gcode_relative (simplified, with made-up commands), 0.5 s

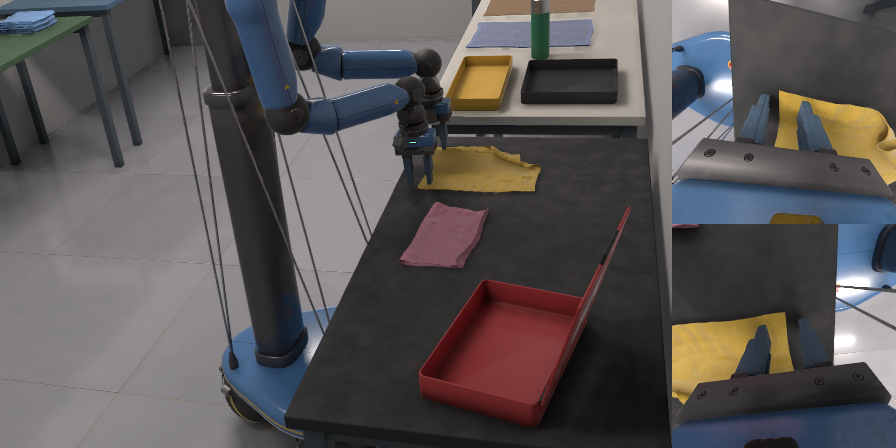R 314 64 22, 5 0 -100, -99 -9 -5, 37. L 296 271 20, 5 0 -100, 100 8 5, 37. Base. Camera 886 -1685 923, -37 80 -48, 93 36 -11

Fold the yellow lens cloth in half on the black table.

T1 G91 G1 X0.5 Y0.0 Z-7.6
T2 G91 G1 X-0.3 Y0.1 Z-7.8 A0.1 B-0.4 C0.1 S36.9
